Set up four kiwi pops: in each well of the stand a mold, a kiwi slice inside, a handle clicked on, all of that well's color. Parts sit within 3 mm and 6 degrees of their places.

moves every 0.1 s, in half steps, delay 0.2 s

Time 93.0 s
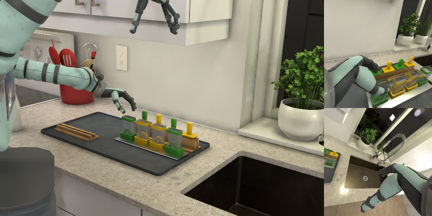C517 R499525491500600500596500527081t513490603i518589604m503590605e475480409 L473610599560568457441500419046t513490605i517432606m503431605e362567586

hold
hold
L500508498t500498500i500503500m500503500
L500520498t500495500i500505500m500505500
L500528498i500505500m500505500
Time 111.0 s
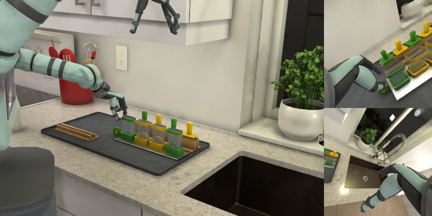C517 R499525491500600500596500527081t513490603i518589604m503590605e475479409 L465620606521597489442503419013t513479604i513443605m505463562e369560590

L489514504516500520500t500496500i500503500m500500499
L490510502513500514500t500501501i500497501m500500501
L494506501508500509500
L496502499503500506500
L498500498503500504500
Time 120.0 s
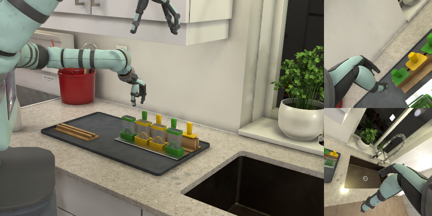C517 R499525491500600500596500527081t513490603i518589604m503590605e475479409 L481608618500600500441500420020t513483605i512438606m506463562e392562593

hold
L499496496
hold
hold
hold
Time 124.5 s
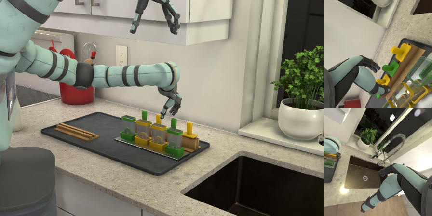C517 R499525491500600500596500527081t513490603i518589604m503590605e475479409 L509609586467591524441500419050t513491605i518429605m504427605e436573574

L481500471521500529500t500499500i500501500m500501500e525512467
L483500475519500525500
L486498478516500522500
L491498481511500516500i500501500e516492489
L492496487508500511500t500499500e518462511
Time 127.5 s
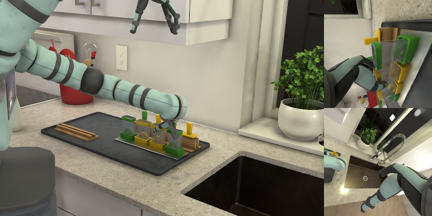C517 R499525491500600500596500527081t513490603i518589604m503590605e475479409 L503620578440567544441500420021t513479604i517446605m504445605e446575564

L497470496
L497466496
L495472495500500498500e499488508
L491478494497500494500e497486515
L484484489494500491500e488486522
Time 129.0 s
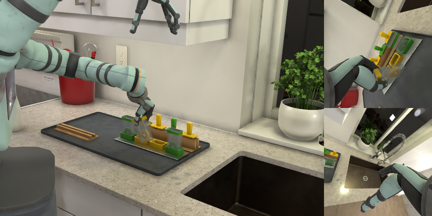C517 R499525491500600500596500527081t513490603i518589604m503590605e475479409 L485611567477596517440500420021t513479604i517446605m504445605e421567586

L473516497479500471500
L478520500479500471500
L482522503478500469500
L485524505478500469500
L485528505478500469500
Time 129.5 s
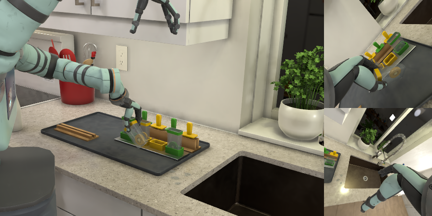C517 R499525491500600500596500527081t513490603i518589604m503590605e475479409 L479617566505600496441500419021t513479604i517446605m504445605e400569590

L485532505478500469500
L487534504478500469500
L487534504479500471500
L489534504478500469500
L491530504478500469500
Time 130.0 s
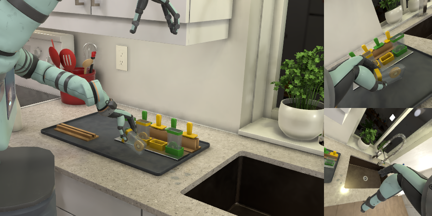C517 R499525491500600500596500527081t513490603i518589604m503590605e475479409 L477626568533591476441500419021t513479604i517446605m504445605e382570590

L491524504479500473500
L491518504481500475500
L492510501481500475500
L492504501484500476500
L492500501486498480500
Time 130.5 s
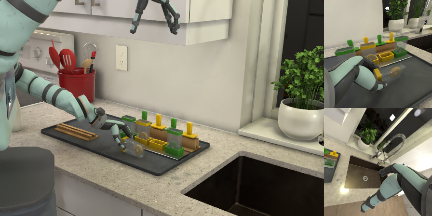C517 R499525491500600500596500527081t513490603i518589604m503590605e475479409 L475633569552576461440500420021t513479604i517446605m504445605e372575586

L494498501489498484500
L496498501491500485500
L496498501492500487500
L496496501492500489500
L496496501494500491500
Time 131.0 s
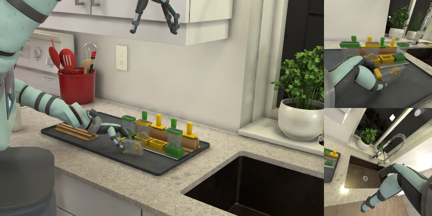C517 R499525491500600500596500527081t513490603i518589604m503590605e475479409 L474633570564561453441500419021t513479604i517446605m504445605e364582579

L496498499495500493500
L496498499497500494500
L498496498497500496500
hold
hold
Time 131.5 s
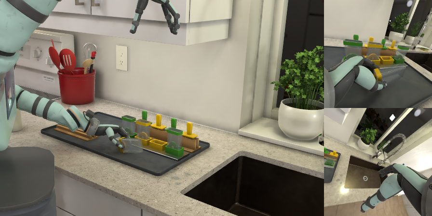C517 R499525491500600500596500527081t513490603i518589604m503590605e475479409 L473633570568554450441500420021t513479604i517446605m504445605e361585576

hold
hold
hold
Lt500488497m500504499
L501496496
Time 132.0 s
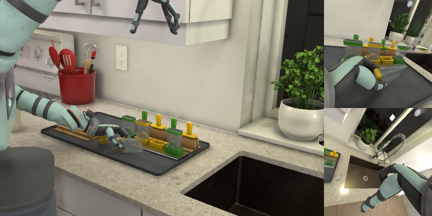C517 R499525491500600500596500527081t513490603i518589604m503590605e475479409 L474633570568553450441500420021t513479604i517446605m504445605e361585576

L505496493
L510496488502500502500
L514494485505500505500
L516488485508500513500
L518482485513500518500e537466538
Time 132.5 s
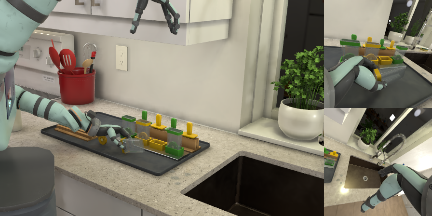C517 R499525491500600500596500527081t513490603i518589604m503590605e475479409 L476632568567555451441500420021t512479604i517446605m503445605e363586576

L516476487518500523500e546454545
L514468487519500527500
L510464490521500529500
L508464490524500530500
L505462491522500531500
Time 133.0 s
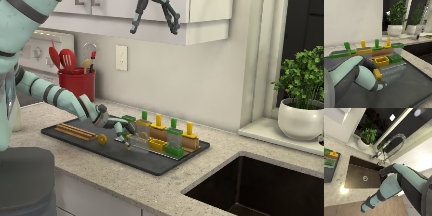C517 R499525491500600500596500527081t513490603i518589604m503590605e475479409 L480627566552576462441500419021t512479604i517446605m503445605e376574587

L501462494522500531500
L501466496522502531500
L503468495522502531500
L507468493524500530500
L511468492524500530500
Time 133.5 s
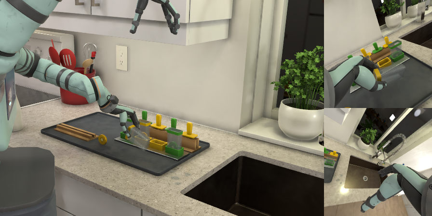C517 R499525491500600500596500527081t513490603i518589604m503590605e475479409 L480619565529593478441500420021t512479604i517446605m503445605e387568591

L513470492522500531500
L513472494522500531500
L513476494522500531500
L513478496523500528500
L519480503523500528500
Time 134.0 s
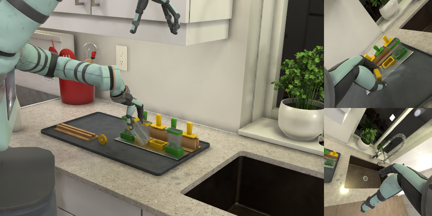C517 R499525491500600500596500527081t513490603i518589604m503590605e475479409 L483612565501600499441499420021t512479604i517446605m503445605e405568590

L522484508524500530500
L526488512524500530500
L531492513522500531500e569474476
L535498516521500529500e570462473
L540500519523500528500e569464467
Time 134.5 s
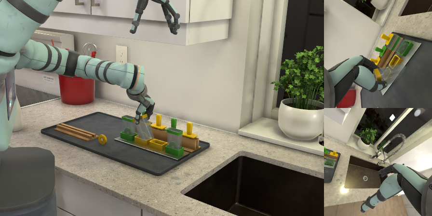C517 R499525491500600500596500527081t513490603i518589604m503590605e475479409 L488609567472594520441500420021t512479604i517446605m503445605e424565585

L542502521523500528500e566470462
L540504521521500527500e561486457
L532504519518500523500
L523504514516502520500
L516504511511502514500
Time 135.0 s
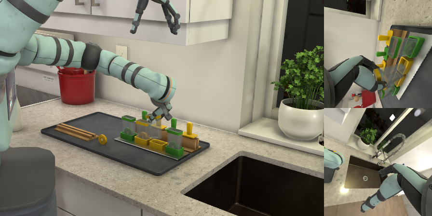C517 R499525491500600500596500527081t513490603i518589604m503590605e475479409 L499610574448576538441500419021t512479604i517446605m503445605e443557575

L510504508508500511500
L503504504
L500502498
L497500496
L497500496
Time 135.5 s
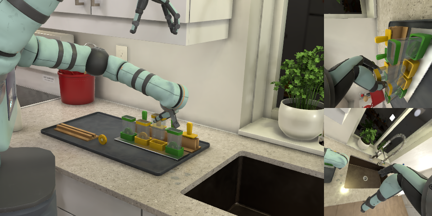C517 R499525491500600500596500527081t513490603i518589604m503590605e474479409 L503612577440567543441500419021t512479604i517446605m503445605e449560568

hold
hold
hold
L498500498
L498508498t502488497
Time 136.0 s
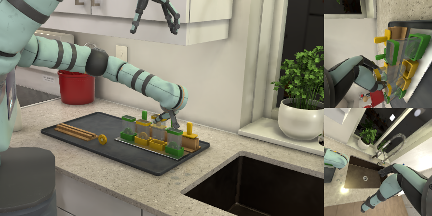C517 R499525491500600500596500527081t513490603i518589604m503590605e474479409 L503612577440567544441500419021t512479604i517446605m503445605e449560568

L498518498
L497524496
L497524496
L498522498
L498514498
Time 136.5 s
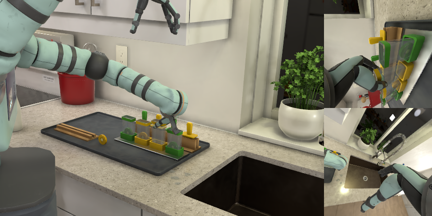C517 R499525491500600500596500527081t513490603i518589604m503590605e474479409 L503618577440567544441500419021t513479604i517446605m503445605e449564566

L497506496
hold
L498498498
hold
hold
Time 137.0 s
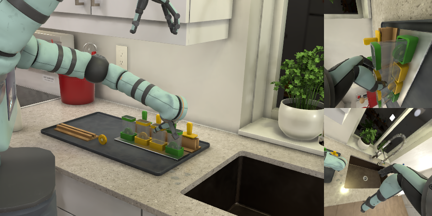C517 R499525491500600500596500527081t513490603i518589604m503590605e474479409 L503621577440567543441500419021t513479604i517446605m503445605e449565566

L498496498t501491498i500506498m500503499
L498492498t500497500i500502500m500501500
L498490498t500501500i500499500m500499500
L498488498t500501500i500499500m500499500
L497478496t500501500i500498500m500498500
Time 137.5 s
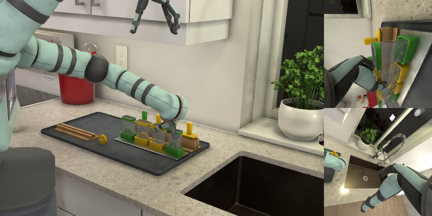C517 R499525491500600500596500527081t513490603i518589604m503590605e475479409 L503620578440567543441500419023t512480605i517445606m503444606e449565566

L497466496t500502500i500498500m500497500
L499452496t500505500i500493500m500494500
L505442493t500510500i500488500m500489500e509462505
L524446477500500498500t500507500e527458483
L544458464
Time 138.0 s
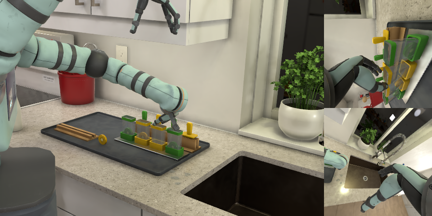C517 R499525491500600500596500527081t513490603i518589604m503590605e474479409 L503612577440567544441500419032t512484605i517439606m503439606e449561568

L552482458498500498500
L544504462497500496500
L530512472
L517514483
L506508491
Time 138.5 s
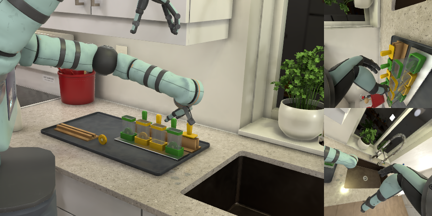C517 R499525490500600500596500527081t513490603i518589604m503590605e475479409 L515607568441569542441499419046t512490605i517431606m503431606e458557558

L499502496
hold
hold
hold
L498508498t500496500i500503500m500503500
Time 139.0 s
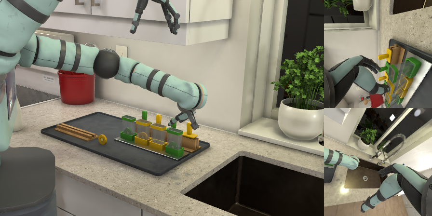C517 R499525491500600500596500527081t513490603i518589604m503590605e474479409 L517609567442569542441500419046t512490605i517431606m503431606e460559553

L498520498t500493500i500505500m500505500
L498530498m500506500
L496534499t500495500i500505500m500506500
L496530499t500495500i500506500m500506500
L497524496t500496500i500506500m500506500
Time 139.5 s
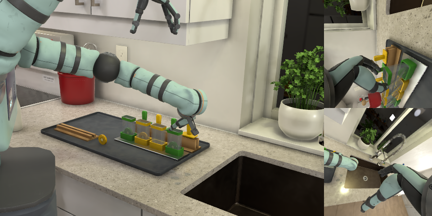C517 R499525491500600500596500527081t513490603i518589604m503590605e475479409 L517615567442569542441500419035t512484605i517436606m503437606e460561551

L498514498t500495500i500507500m500506500
L498506498t500495500i500507500m500506500
Lt501500500i500507500m500501500
Lt501497499i500503499m500502499
L496498499t502491498i500504498m500503498
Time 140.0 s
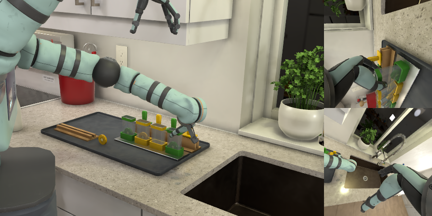C517 R499525490500600500596500527081t513490603i518589604m503590605e474479409 L517620567442569543441500419023t512480605i517444606m503444606e460564549

Lt502485496i500506497m500504498
Lt502485496i500508497
Li500508498m500505499
Lt502487497
L498494498
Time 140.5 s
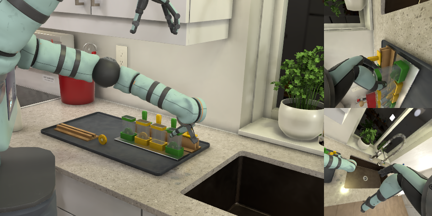C517 R499525491500600500596500527081t513490603i518589604m503590605e475479409 L517620567442569542441500419021t512478604i518445605m503444605e460564549

L498490498
L496482499
L496476499
L498470498
L496468499500500498500
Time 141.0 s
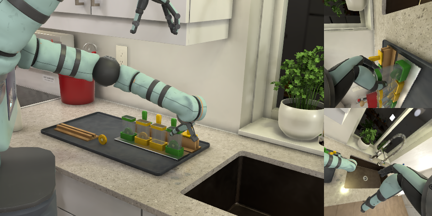C517 R499525491500600500596500527081t513490603i518589604m503590605e475479409 L517618567442569542441500419021t513479604i518445605m503445606e460564550

L493472495497500496500
L491478494497500494500
L486484488494500491500
L479488483490500488500
L474488478487500482500
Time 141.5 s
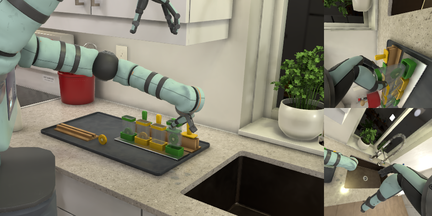C517 R499525491500600500596500527081t513490603i518589604m503590605e475479409 L515612566446573541441500420021t513479604i518445605m503445606e458560556

L469488473484498478500
L466490469481498475500
L465490465479500473500
L468492467477500472500
L470498471477498472500
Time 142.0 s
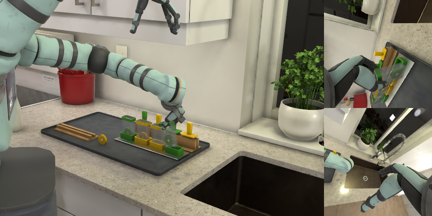C517 R499525491500600500596500527081t513490603i518589604m503590605e475479409 L509611559461587529440501420021t513479604i518445605m503445606e451558567

L475502474479498471500
L480508477479500471500
L483512483477500472500
L488514488476500470500t500487497m501505498
L491520494478500469500
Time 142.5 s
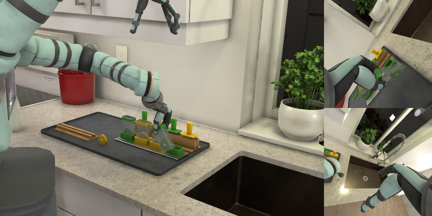C517 R499525491500600500596500527081t513490603i518589604m503590605e475479409 L503613551491599507441500419021t513479604i518445605m503445606e437561579

L491524495479500471500
L491526497479500471500
L492530499478500469500
L490532502478500469500
L491534504479500471500
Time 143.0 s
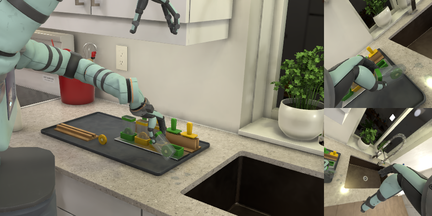C517 R499525491500600500596500527081t513490603i518589604m503590605e475479409 L502620550520597486441500419021t512479605i518445605m504445606e422568585

L491534504478500469500
L489534504478500469500
L491530504479500471500
L491524504479500473500e457520499
L492520501481500473500
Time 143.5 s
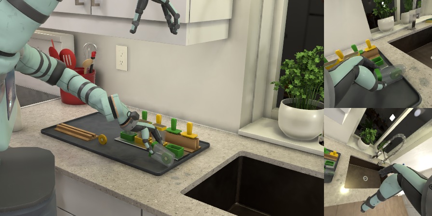C517 R499525491500600500596500527081t513490603i518589604m503590605e475479409 L500630551545583467441500419021t511479604i518446605m504445605e407575587

L494514501483500475500
L494506501484500478500e452540484
L494500501486500480500t503487497
L494498501489500482500e460538479
L494496501489500486500
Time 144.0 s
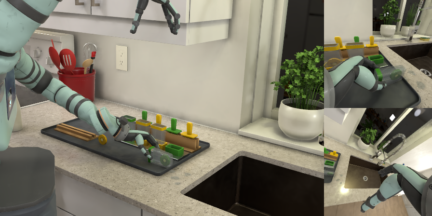C517 R499525491500600500596500527081t513490603i518589604m503590605e475479409 L499633552561565454441500420021t512479605i518445605m504445605e395583584

L494496501492500489500e474528480
L496498499494498489500
L496498499494498491500
L496498499495500493500e485518484
L498498500497500494500
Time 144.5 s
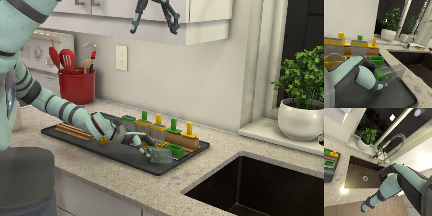C517 R499525491500600500596500527081t513490603i518589604m503590605e475479409 L498633552568554450441500419021t513479605i518445605m504445605e388590580

L498498498497500494500e489518486
Le492514489
hold
hold
hold
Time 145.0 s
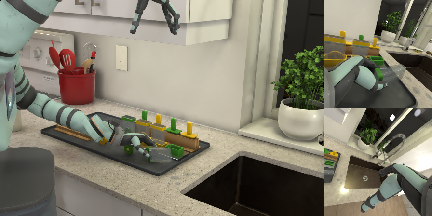C517 R499525491500600500596500527081t513490603i518589604m503590605e475479409 L498633552570550449441500419021t513479605i518445605m504445605e385594576

L501496496
L507496493
L512494490503500504500
L514492487505500507500
L516490485508500511500
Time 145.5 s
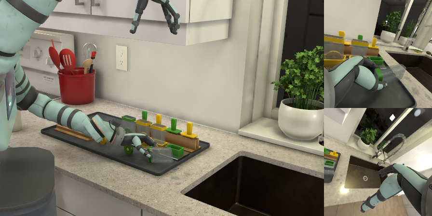C517 R499525491500600500596500527081t513490603i518589604m503590605e475479409 L499633552570550449441500419021t513479605i518445605m504445605e386594576

L518484485513500516500
L516474485516500524500
L512468488519500529500
L510464488522500531500
L508462490524500530500
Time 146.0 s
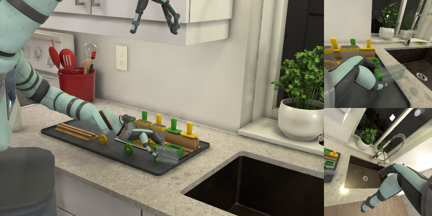C517 R499525491500600500596500527081t513490603i518589604m503590605e475479409 L503629549560566456441500419021t513479605i518445605m504445605e396589580

L505464491524502530500
L503464493522502531500e556468504
L503466495522500531500e557470500
L501466496522500531500
L499468496522500531500
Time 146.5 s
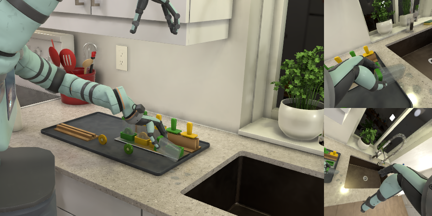C517 R499525491500600500596500527081t513490603i518589604m503590605e475479409 L505620548535590474441500420021t513479605i518445605m504445605e414578583

L500468500524500530500
L498470502523500528500
L498472502521500529500
L499476504522500531500t500486497m500504499
L501478506524500530500
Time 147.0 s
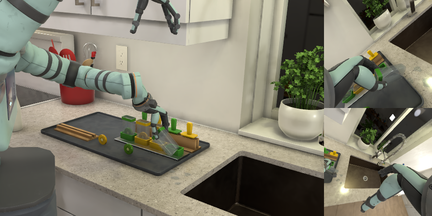C517 R499525491500600500596500527081t513490603i518589604m503590605e475479409 L504613549507600494440500420021t513479605i518445605m504445605e428572580

L506480511524500530500
L509484517522498531500
L514488520522500531500
L518492523523500528500
L523498526523500528500
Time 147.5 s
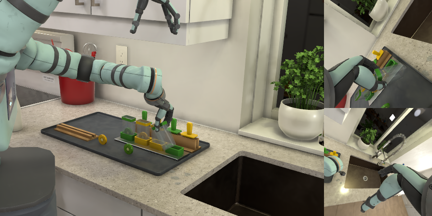C517 R499525491500600500596500527081t513490603i518589604m503590605e475479409 L505609553480597514441499419021t512479605i518445605m504444606e439567575

L528500530521500529500
L532502529521500529500
L532506529523500526500
L527506524520502523500
L519506517516502520500
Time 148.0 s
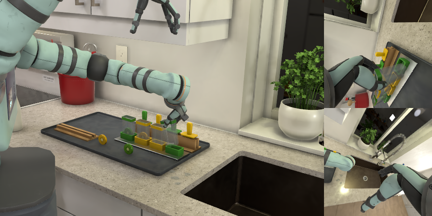C517 R499525491500600500596500527081t513490603i518589604m503590605e475479409 L513610563452581534441500419021t512479605i518445605m504444606e453564561

L513504514513502514500
L508502509510502510500t502487496
L505500503
L500502500
hold
